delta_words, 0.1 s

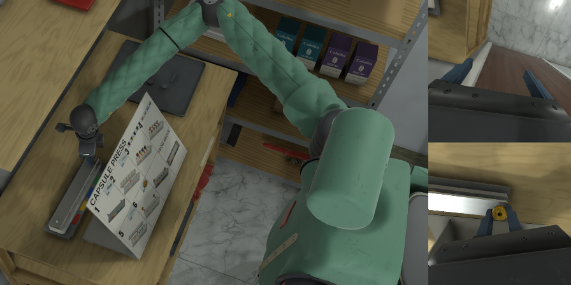R -247 1555 924, 0 100 0, -2 0 100, 28. L -488 1427 485, 0 100 0, -27 0 -96, 110. Base. Camera 1635, 8 84 54, 100 -10 0

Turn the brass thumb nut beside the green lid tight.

R right 2 near 1 cw 26 close 28 L right 0 tipaway 0 B500500500
